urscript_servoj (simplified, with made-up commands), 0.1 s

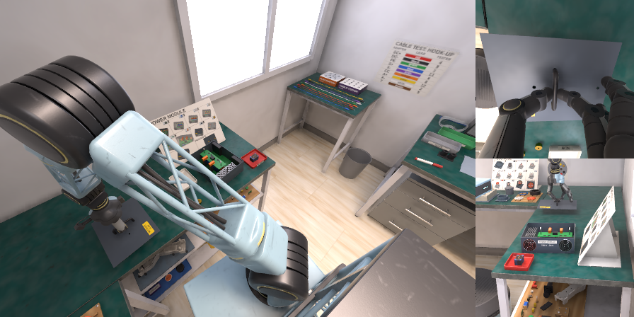R joints -43 37 -7 109 6 31 19, 574 389 87, 5 2 -100, 97 22 5, 3, tips 0 -14 175, 30 94 176, 0 13 177, -30 95 176. Torso joints 480. Camera 7 160 862, 57 -38 -73, -55 -84 0
servoj([-0.7482, 0.6543, -0.1211, 1.8970, 0.1126, 0.5474, 0.3318])
rq_move(250)
set_thumb([0.000, -0.014, 0.175])
set_index([0.030, 0.094, 0.176])
set_middle([0.000, 0.013, 0.177])
set_ring([-0.030, 0.095, 0.176])
set_torso([0.480])

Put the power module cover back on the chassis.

servoj([-0.7398, 0.6463, -0.1205, 1.9040, 0.1115, 0.5476, 0.3243])
rq_move(255)
set_thumb([0.000, 0.012, 0.161])
set_middle([0.000, -0.025, 0.154])
